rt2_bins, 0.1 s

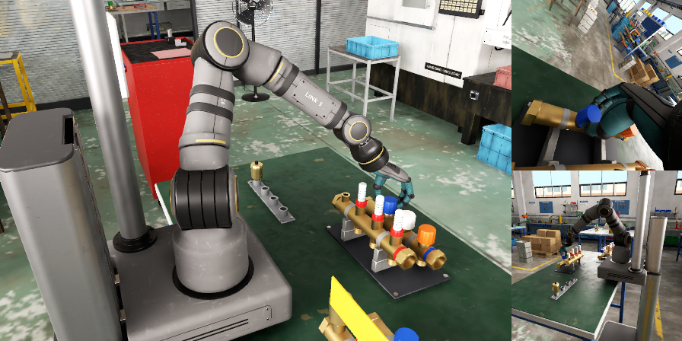R 500 59 103, -1 2 -100, 90 -43 -2, 27, tips 14 18 104, 20 58 105, 5 57 105. Base. Camera -75 -594 620, 32 83 -46, 93 -37 -4

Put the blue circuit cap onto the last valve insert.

0 128 128 128 128 128 85 217 128 128 128 128 128 128 128 128 128 128 128 128
